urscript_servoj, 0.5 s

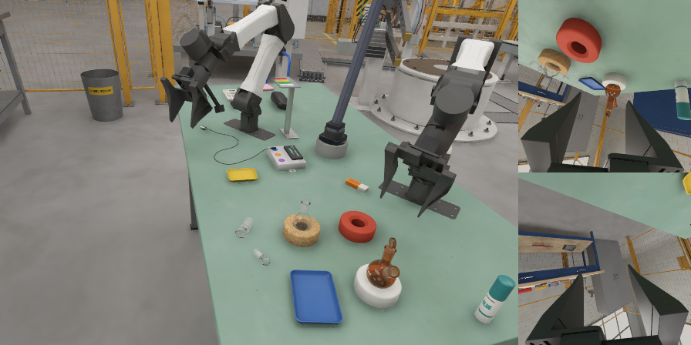R joints -3 -32 142 17 80 -4, 361 -291 122, 80 13 -59, -12 99 5, 75. L joints -6 -40 140 36 82 -2, 299 304 116, 70 -6 -72, 2 100 -7, 75. Camera 909 402 500, -68 -51 -53, -63 77 6
servoj([-0.0574, -0.5555, 2.4764, 0.2898, 1.3965, -0.0715]) # right
rq_move(0) # right
servoj([-0.1078, -0.7014, 2.4516, 0.6281, 1.4319, -0.0401]) # left
rq_move(0) # left

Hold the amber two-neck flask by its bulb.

servoj([0.3821, -0.4331, 2.3968, 0.2483, 1.6480, 0.0931]) # right
servoj([-0.2180, -0.4428, 2.2403, 0.7287, 1.4036, 0.2782]) # left
